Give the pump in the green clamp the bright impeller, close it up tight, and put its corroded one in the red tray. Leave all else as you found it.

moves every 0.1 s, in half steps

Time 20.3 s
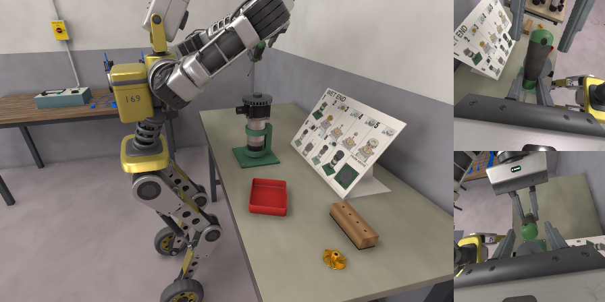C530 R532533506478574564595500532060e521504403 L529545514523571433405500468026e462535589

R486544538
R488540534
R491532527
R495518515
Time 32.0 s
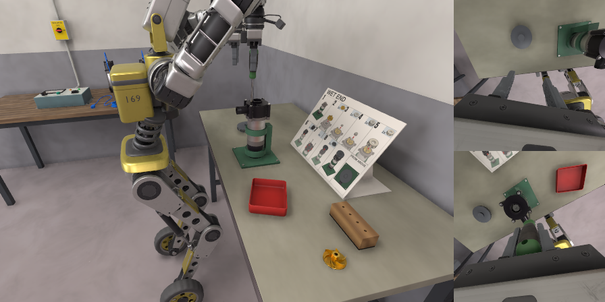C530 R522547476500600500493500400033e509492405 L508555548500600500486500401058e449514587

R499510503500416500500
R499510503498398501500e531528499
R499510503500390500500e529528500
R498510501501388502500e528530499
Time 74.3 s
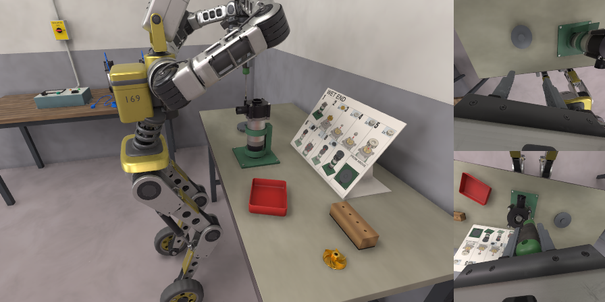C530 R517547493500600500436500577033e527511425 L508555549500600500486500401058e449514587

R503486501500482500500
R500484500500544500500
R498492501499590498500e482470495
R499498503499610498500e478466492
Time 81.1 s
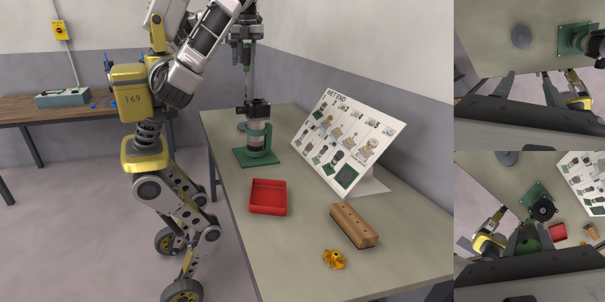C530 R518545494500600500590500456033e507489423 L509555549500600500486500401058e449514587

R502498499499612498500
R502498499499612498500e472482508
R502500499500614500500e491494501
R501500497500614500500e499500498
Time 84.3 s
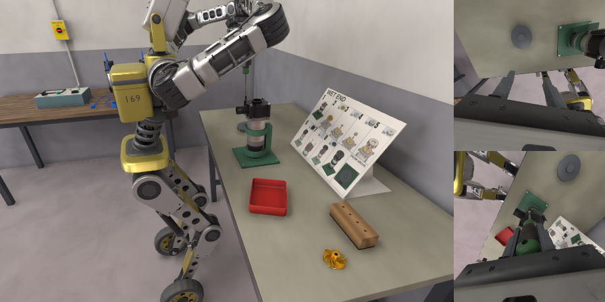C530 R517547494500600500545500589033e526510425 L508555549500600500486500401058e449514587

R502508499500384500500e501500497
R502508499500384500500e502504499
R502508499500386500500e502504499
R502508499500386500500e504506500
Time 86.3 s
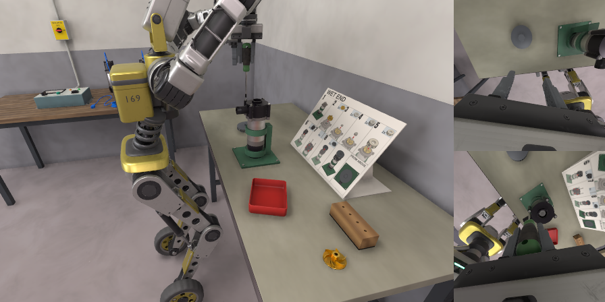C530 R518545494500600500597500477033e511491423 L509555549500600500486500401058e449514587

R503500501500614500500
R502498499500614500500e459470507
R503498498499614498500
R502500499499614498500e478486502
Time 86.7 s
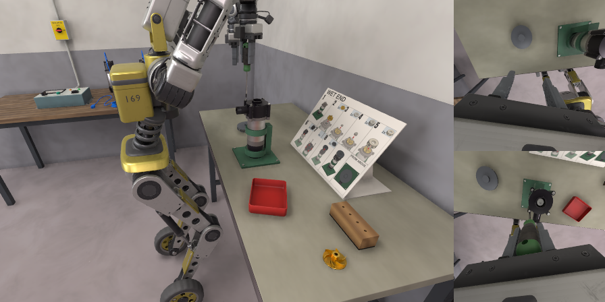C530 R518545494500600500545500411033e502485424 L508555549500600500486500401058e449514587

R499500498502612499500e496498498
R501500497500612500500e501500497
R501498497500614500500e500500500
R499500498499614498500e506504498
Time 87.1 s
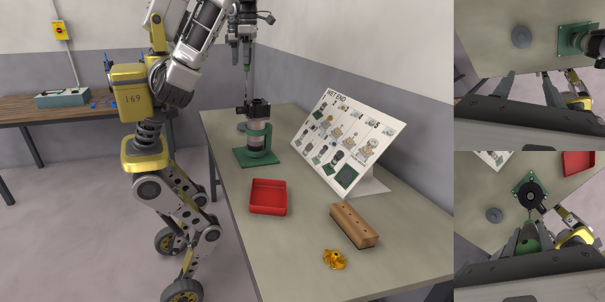C530 R518545494500600500462500408033e501484424 L508555549500600500486500401058e449514587

R499500498499606498500e502502499
R499500498500566500500
R500498500
R500498500500504500500
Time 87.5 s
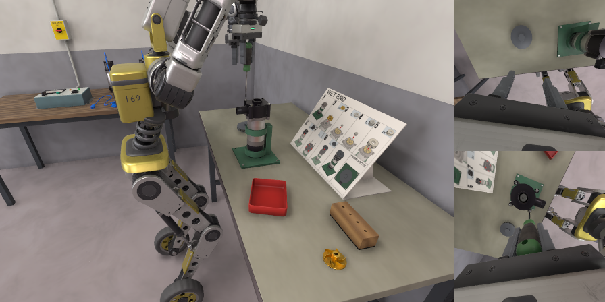C530 R518544494500600500429500430033e501484424 L508555549500600500486500401058e449514587

hold
hold
R500514500
R500526500500492500500
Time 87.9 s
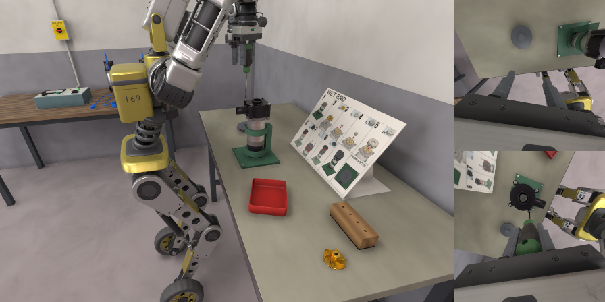C530 R518547494500600500429500430033e501484424 L508555549500600500486500401058e449514587

R501518502500452500500
R501510502500410500500
R501510502499390503500
R501510502499384503500
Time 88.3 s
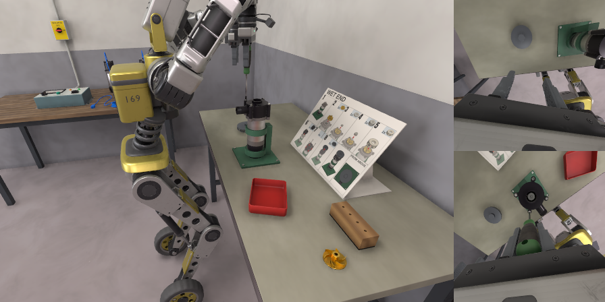C530 R518547494501600500487500401033e508489423 L508555549500600500486500401058e449514587

R501510502499384503500e538532497
R500510500501384502500e534530497
R500510500501384502500
R498508501499386503500
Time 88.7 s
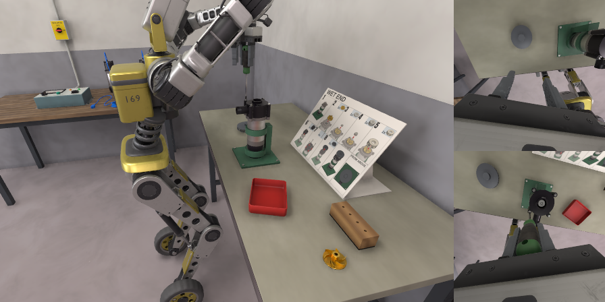C530 R518547494500600500567500426033e515495422 L508555549500600500486500401058e449514587

R498508501498386501500
R498508501498384501500e528532503
R500508500499384503500e525532503
R499508498499384503500e525532503
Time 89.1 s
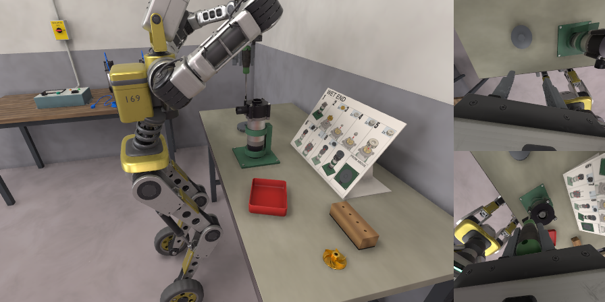C530 R517547495500600500600500503033e521502423 L508555549500600500486500401058e449514587

R499508498501384502500e524534504
R499508498501386502500e522532505
R502508499498386501500e520532506
R502508499498384501500e519532507
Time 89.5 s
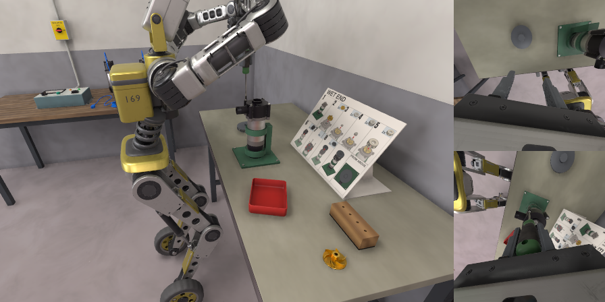C530 R517547494500600500563500578033e525508425 L508555549500600500486500401058e449514587

R501508497500384500500e511518502
R501508497500384500500e506510498
R502508499500386500500e502502496
R502508499498386501500e501502497
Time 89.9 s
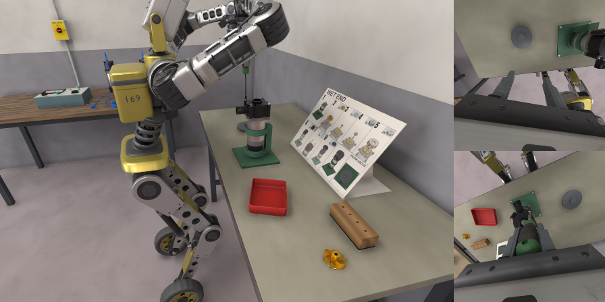C530 R517547494500600500482500598033e526510425 L508555548500600500486500401058e449514587

R503508498498384501500e501502497
R503506498499392503500e504508500
R503496501501434502500e499498498
R501486502500484500500e487478499
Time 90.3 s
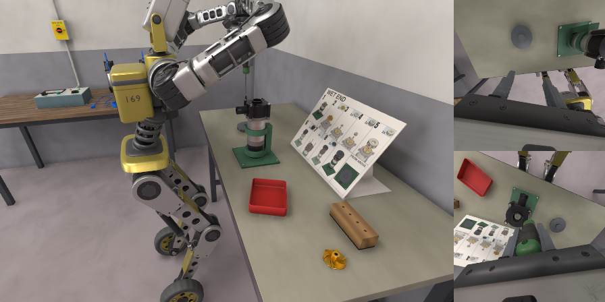C530 R517546494499600500429500570033e526510424 L509555549500600500486500401058e449514587

R498484501499542498500e481468496
R497492499500590500500e480468491
R500498500502610499500e480470491
R501498502502612499500
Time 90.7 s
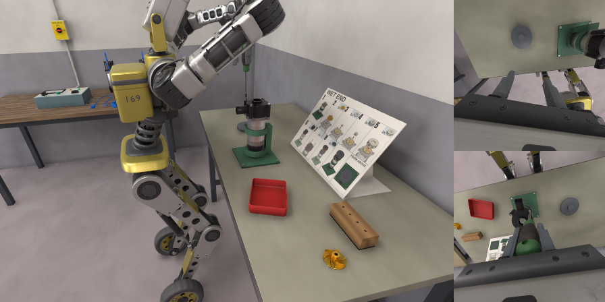C530 R517545494500600500487500599033e522503423 L509555549500600500486500401058e449514587

R499500503500612500500e476470496
R499500503500614500500
R501498502500614500500
R501498502500614500500e471470500
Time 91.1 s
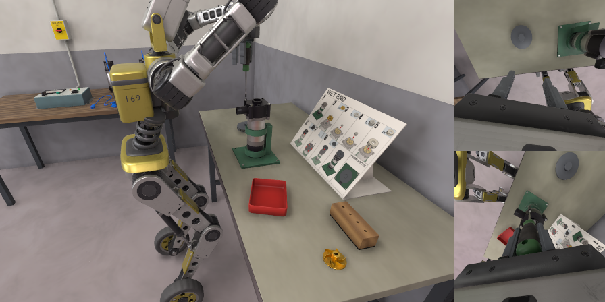C530 R517545494500600500567500575033e517497422 L508555549500600500486500401058e449514587

R501500502500614500500
R501500502499612498500
R503500501499612498500
R502498499501614497500
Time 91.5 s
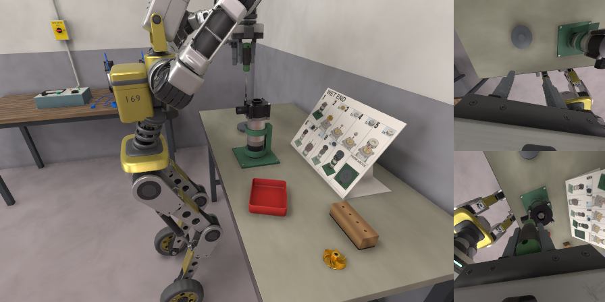C530 R518545494500600500600500498033e511491423 L509555549500600500486500401058e449514587

R500498500502614499500
R500500500500614500500
R502500499500614500500e459472510
R503500498499612498500e469480508
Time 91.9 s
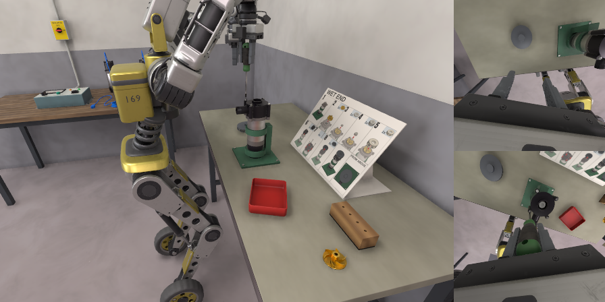C530 R518545494500600500563500422033e503486424 L509555549500600500486500401058e449514587

R502498499499612498500e489492502
R502500499500614500500e500500500
R501500497500614500500e497498499
R501500497500614500500e499500498
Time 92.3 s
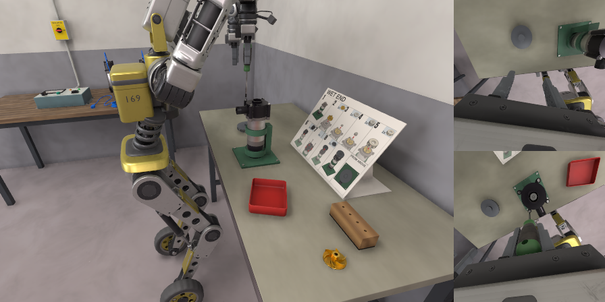C530 R518544494500600500482500402033e501485424 L509555549500600500486500401058e449514587

R499498498500614500500e502500499
R499500498500606500500e499500498
R499500498500566500500
hold
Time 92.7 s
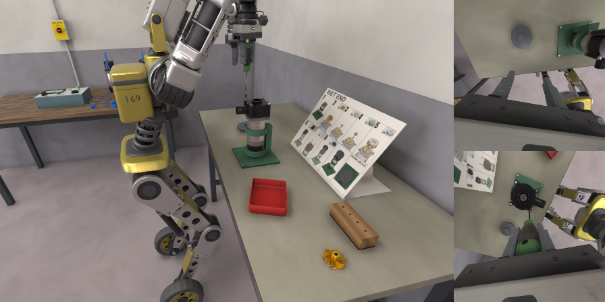C530 R518544494500600500429500430033e501484424 L508555549500600500486500401058e449514587

hold
hold
R500512500
R500524500500494500500
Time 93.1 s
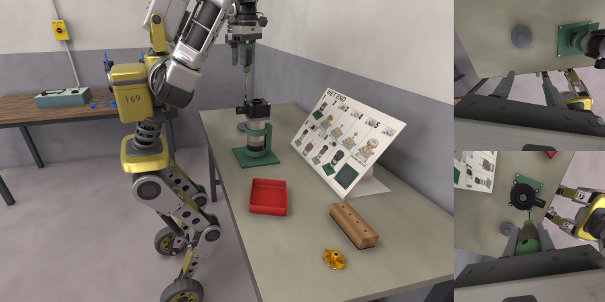C530 R518546494500600500429500429033e501484424 L508555549500600500486500401058e449514587

R503518501500456500500
R501508502500416500500
R501510502498396501500
R501510502498392501500
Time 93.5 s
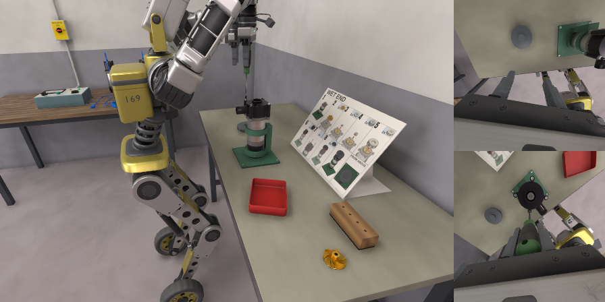C530 R518547494500600500483500401033e507488423 L508555549500600500486500401058e449514587

R500510500501392502500
R502510499501392502500
R501510502500392500500
R501510502498392501500e528528503
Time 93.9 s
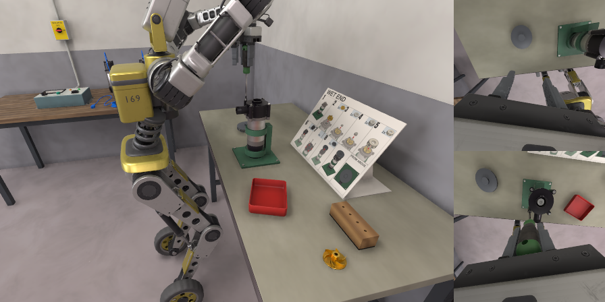C530 R518547494500600500551500414033e515495422 L508555549500600500486500401058e449514587

R501510502498392501500e525526503
R500510500501392502500e527530501
R500510500501392502500
R500508500500392500500
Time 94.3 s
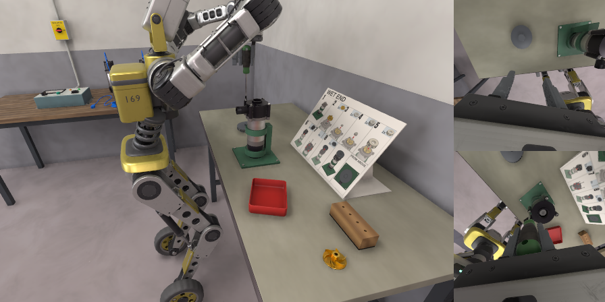C530 R517547494500600500599500488033e520501423 L508555549500600500486500401058e449514587

R500508500500394500500
R500508500501394502500
R500510500501392502500e518528502
R499508498500392500500
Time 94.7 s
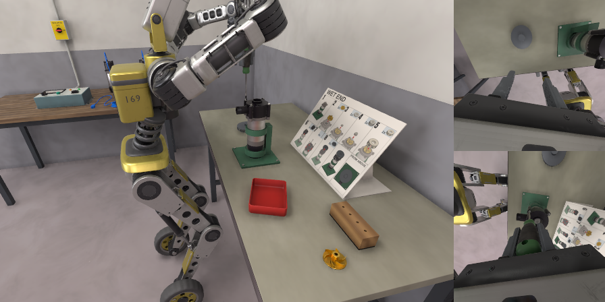C530 R517547494500600500578500563033e524507424 L508555548500600500486500401058e449514587

R499508498500392500500
R502506499499398503500e507512500
R502496499499436503500
R500484500
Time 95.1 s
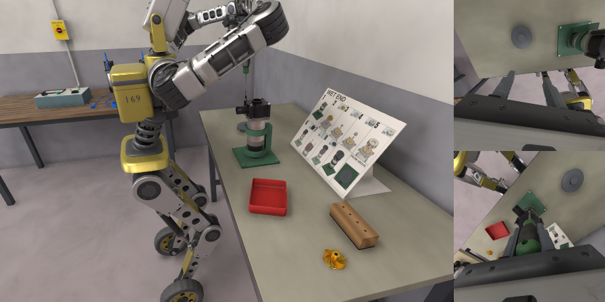C530 R517546494500600500531500595033e526509425 L509555549500600500486500401058e449515587

R500470500500502500500e489480502
R503468501500514500500e480466499
R508480502499538498500e475464495
R514492503499562498500e479472497
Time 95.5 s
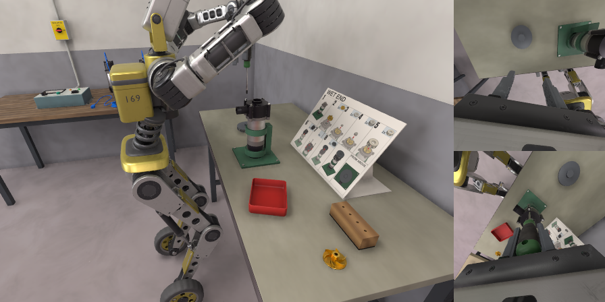C530 R518541494500600499550501587033e522504425 L508555549500600500486500401058e449514587

R519498504500582500500e484480498
R522498505502596499500e484482498
R524498504502602499500e483480499
R525498505502604499500e482480502
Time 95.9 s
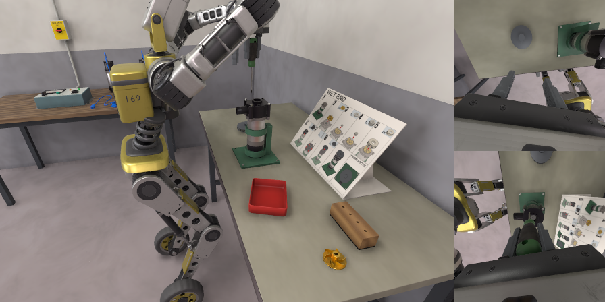C530 R523541495500600500595500531032e518499424 L508555549500600500486500401058e449514587

R524500504499604498500e483480506
R522500505499602498500e482482509
R522498505500602500500e482482509
R522498505502604499500e480482510
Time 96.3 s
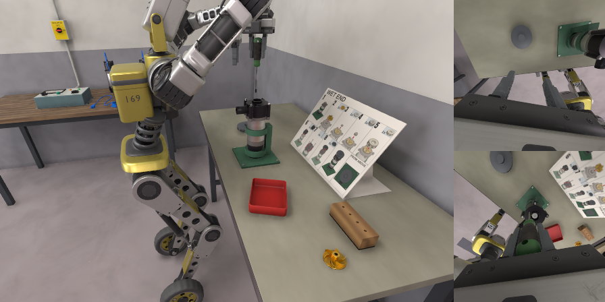C530 R528540496500600500589500455032e515495426 L509555549500600500486500401058e449514587

R524498504501604497500e482484512
R522500505500602500500
R522498505500602500500
R522498505499598498500
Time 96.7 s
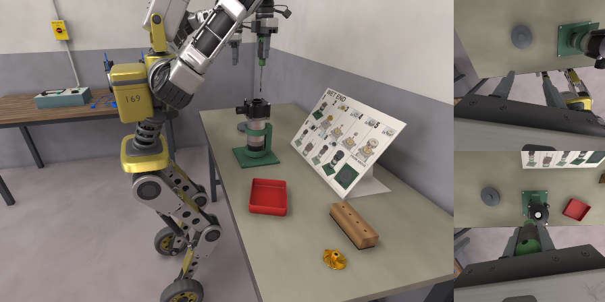C530 R533540497500600500541500409032e511492429 L509555549500600500486500401058e449514587

R519498504499580498500
R514500503500556500500
R507500500500530500500
hold
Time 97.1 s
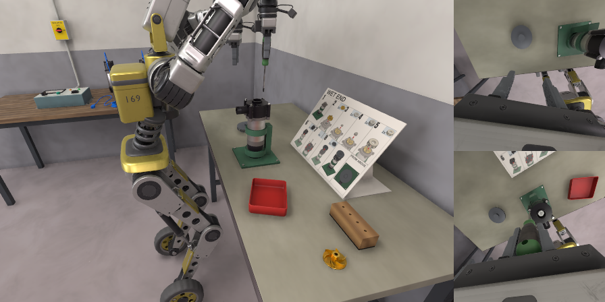C530 R536540498500600500496500400033e509491431 L509555549500600500486500401058e449514587

hold
R498500501500500500500
hold
R500500500
R500504500
R500522500
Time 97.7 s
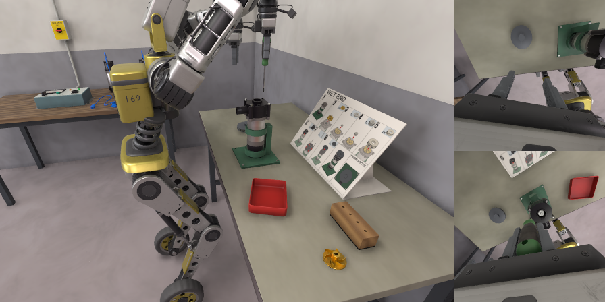C530 R536541498500600500496500400033e509491431 L509555549500600500486500401058e449514587

R499540498
R499540498
R500528500500492500500
R498514501500456500500
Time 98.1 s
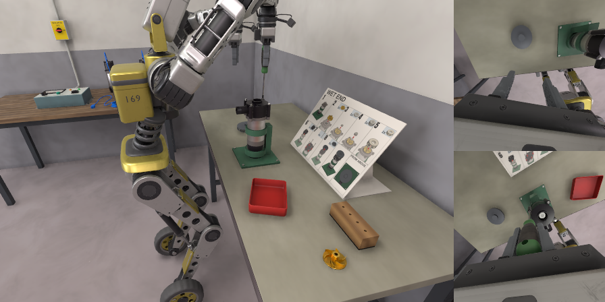C530 R536547498500600500498500400033e511493430 L508555549500600500486500401058e449514587

R498510501500416500500
R501510502499398503500
R501510502499392503500e526524495
R500510500501390502500e521520496
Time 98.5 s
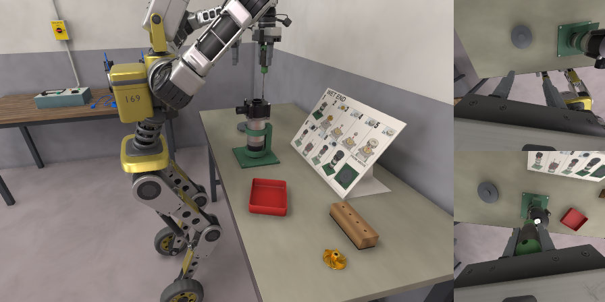C530 R535547498500600500563500422033e516497429 L508555549500600500486500401058e449514587

R498508501501392502500
R498508501498394501500
R500508500498394501500
R500508500501394502500
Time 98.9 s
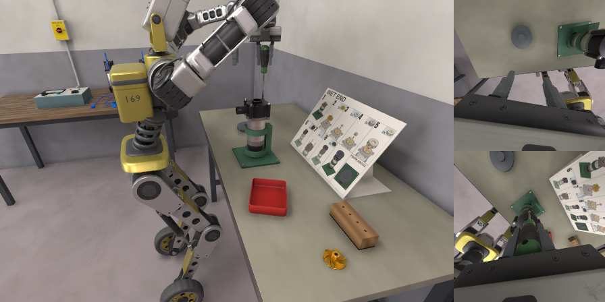C530 R535547498501600500600499491033e520501428 L508555549500600500486500401058e449514587

R499508498501394502500
R500508500499392503500e516522499
R500508500498392501500e514520500
R500508500500394500500e514522500
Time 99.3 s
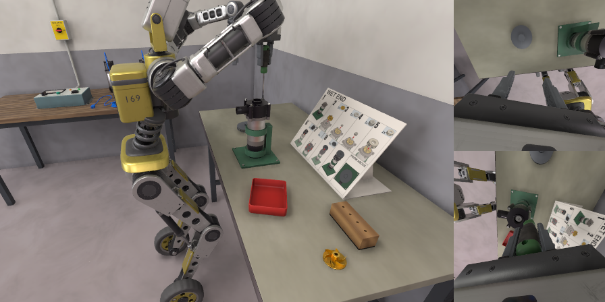C530 R535547498500600500576500565033e523506428 L508555549500600500486500401058e449514587

R501508497501394502500e515524497
R502508499499394503500e514524500
R502508499498394501500e514522503
R502508499500392500500e513522501
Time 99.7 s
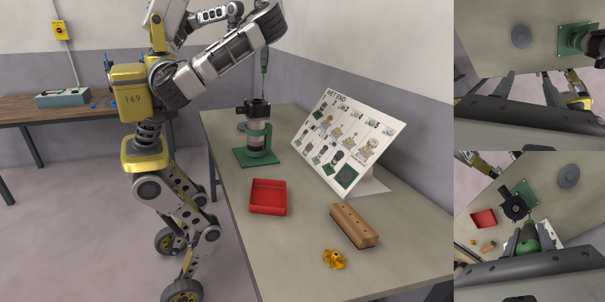C530 R535547498500600500507500600033e526510428 L508555549500600500486500401058e449514587

R502508499500392500500e512522500
R503508501500394500500e504506500
R503506501500402500500
R503496501500438500500
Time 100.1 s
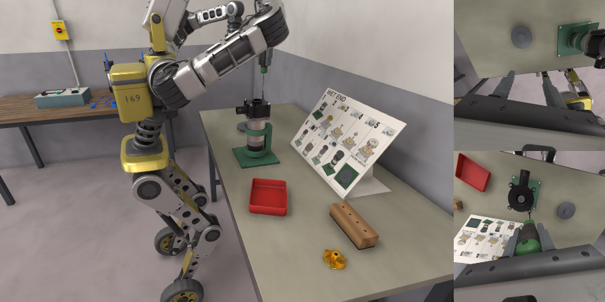C530 R535547497500600500435500576033e527512428 L508555548500600500486500401058e449514587

R501486502500484500500e492490503
R500484500500544500500
R498492501500590500500
R498498501500610500500
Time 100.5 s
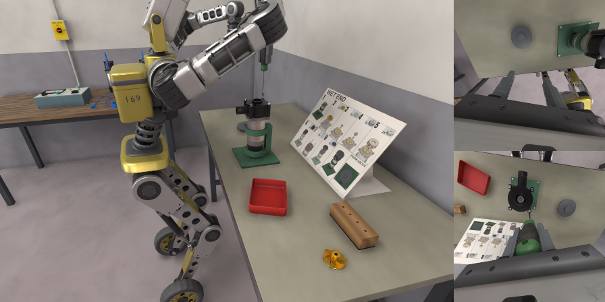C530 R535545497500600500456500590032e526510429 L508555549500600500486500401058e449514587

R498500501500612500500e486476497
R498498501499612498500
R498498501499614498500
R501500502500614500500
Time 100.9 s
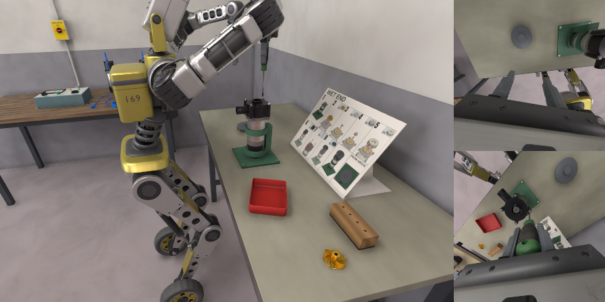C530 R535545498500600500539500592032e523505428 L508555549500600500486500401058e449514587

R503500501502614499500e483476499
R501500502502614499500
R500498500500614500500
R500500500500612500500e479476504
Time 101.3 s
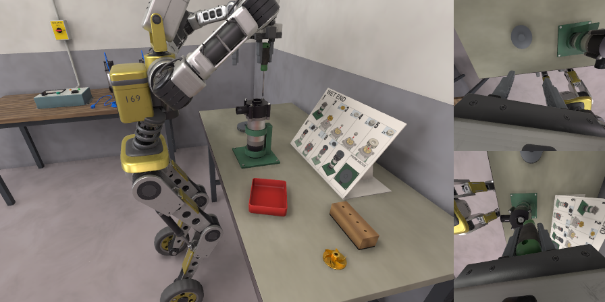C530 R535545498500600500596500530032e519500428 L508555549500600500486500401058e449514587

R501500502500612500500
R501498502500614500500
R503498501499614498500
R502500499499614498500
